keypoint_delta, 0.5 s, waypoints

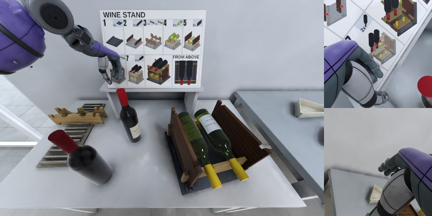R 441 118 216, 22 92 32, 52 -39 76, 96, tips 15 -12 123, 21 106 124, 4 106 125, -13 107 122. L -188 205 388, -6 100 -2, -46 -4 -89, 27, tips 14 -25 124, 21 -67 125, 4 -68 125, -13 -69 122. Base. Head 0 43. Camera 514, 0 68 73, 100 0 0

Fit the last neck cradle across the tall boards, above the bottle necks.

R500500500500501500500501500 L314575498523502501495499501t500499500i500500500m500500500r500500500 B500500500
